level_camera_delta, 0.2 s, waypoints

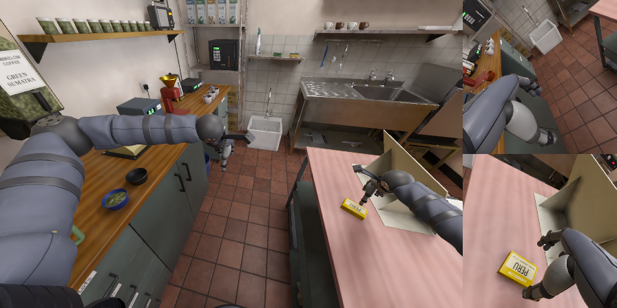R 586 573 404, -1 100 0, 71 0 71, 80, tips 15 -1 125, 24 94 125, 6 94 125, -10 40 66, -21 39 59. L -17 395 443, 0 100 0, -23 0 -97, 79, tips 15 0 125, 24 -94 126, 6 -94 125, -10 -41 66, -22 -39 59. Base. Camera 697, 0 64 77, 100 0 0

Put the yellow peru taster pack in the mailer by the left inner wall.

R509549502500502499499t500501499i500500500m500500500r500500500l501500499 L499499500500500500501i500500500m499500500r500500500l500500500 B500500500
